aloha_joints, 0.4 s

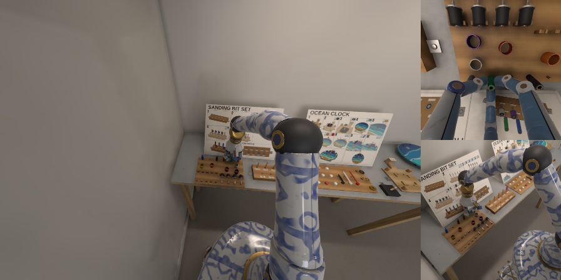R joints -18 38 13 92 -10 50 -41, 507 238 889, 0 1 -100, 24 97 1, 15, tips 0 -15 147, 13 8 147, -14 8 147. Torso joints 516. Base. Camera 15 180 1541, 64 25 -72, 36 -93 0
[-0.318, 0.669, 0.233, 1.610, -0.171, 0.880, -0.714, 0.10, 0.000, -0.015, 0.147, 0.013, 0.008, 0.147, -0.014, 0.008, 0.147, 0.516, 0.000, 0.000, 0.000]

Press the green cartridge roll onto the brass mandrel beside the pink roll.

[-0.318, 0.669, 0.233, 1.610, -0.171, 0.880, -0.714, 0.00, 0.000, -0.011, 0.146, 0.011, 0.006, 0.146, -0.011, 0.006, 0.146, 0.516, 0.000, 0.000, 0.000]
